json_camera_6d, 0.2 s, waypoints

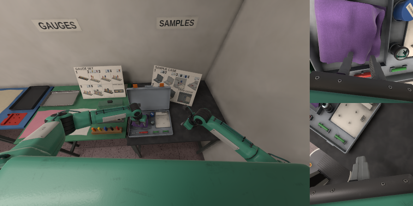R 199 151 746, -27 38 89, 66 -60 45, 0. L -104 174 857, 14 62 77, 97 7 -23, 38. Base. Camera 818, 0 -60 -80
{"right": {"position": [0.199, 0.151, 0.746], "rotation": [-0.703, -0.705, 0.089, 0.659, -0.600, 0.453], "gripper": 0.000}, "left": {"position": [-0.104, 0.174, 0.857], "rotation": [0.202, -0.780, 0.592, 0.970, 0.075, -0.232], "gripper": 0.038}, "base": [0.000, 0.000, 0.000]}

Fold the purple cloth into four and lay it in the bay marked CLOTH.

{"right": {"position": [0.198, 0.151, 0.746], "rotation": [-0.696, -0.711, 0.098, 0.668, -0.592, 0.452], "gripper": 0.000}, "left": {"position": [-0.108, 0.177, 0.862], "rotation": [0.201, -0.781, 0.591, 0.974, 0.094, -0.207], "gripper": 0.027}, "base": [0.000, 0.000, 0.000]}
